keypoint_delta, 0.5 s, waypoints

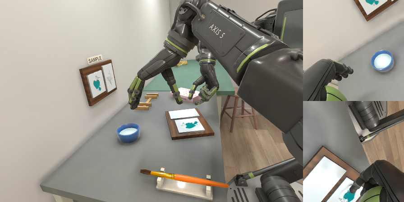R 141 252 595, -73 61 -30, 68 70 -22, 8, tips 15 30 124, 15 63 125, 6 44 74, -10 40 66, -21 39 60. L -3 168 411, 0 100 0, 99 0 -15, 96, tips 15 12 123, 21 -106 124, 4 -106 125, -13 -107 122, -28 -104 102. Base. Camera 341, -4 38 93, 99 11 0

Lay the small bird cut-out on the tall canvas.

R481498502503500647493508625t500500500i500500500m500500500r500500500l500500500 L500500500500501499500500499 B500500500
